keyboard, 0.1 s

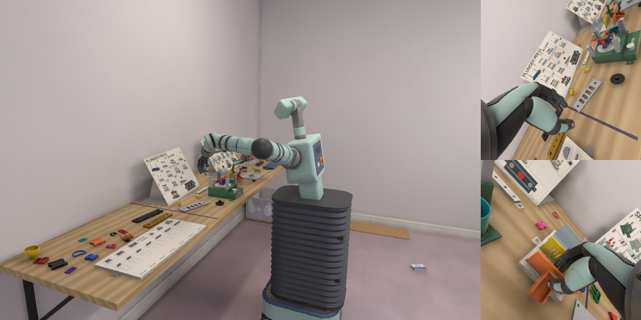R -19 619 2270, 1 100 0, -92 1 39, 22, tips 13 22 105, 20 56 105, 5 57 105. L -182 436 1624, 0 100 0, 62 0 -78, 23, tips 12 -22 105, 20 -57 105, 6 -57 105. Base. Camera 687, 0 22 97, 100 -1 0

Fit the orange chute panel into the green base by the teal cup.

R> x9 thumb 0 3 -1 index 0 -2 0 middle 0 -2 0 L> x1
